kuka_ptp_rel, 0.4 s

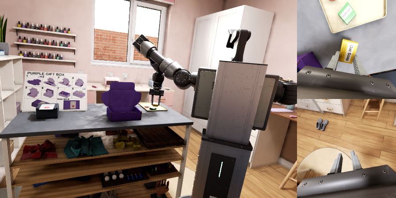R joints 92 14 -131 122 -77 -46 43, 472 -228 750, 54 -19 -82, -33 -94 1, 26. L joints -19 124 -6 132 -49 8 151, 305 483 890, 0 0 -100, 21 -98 0, 41. Torso joints 642. Base. Camera -996 120 1238, 93 30 -23, 33 -94 9

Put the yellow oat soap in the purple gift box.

R: PTP_REL {A1 -0.13, A2 0.29, A3 0.06, A4 -0.29, A5 0.40, A6 -0.08, A7 -0.72}
L: PTP_REL {A1 19.62, A2 1.99, A3 -25.49, A4 7.70, A5 4.61, A6 -4.99, A7 2.32}
L: GRIP(31.9)
